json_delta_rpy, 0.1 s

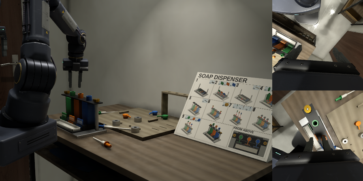R 455 -98 980, 10 13 -99, 61 -79 -4, 30. L 311 231 1123, 0 0 -100, 0 100 0, 110. Base. Camera -790 -903 1192, 92 37 -16, 37 -93 0

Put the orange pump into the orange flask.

{"right": {"position": {"x": -15.5, "y": -21.3, "z": 0.6}, "rotation": {"roll": 1.5, "pitch": -1.4, "yaw": 0.9}}}
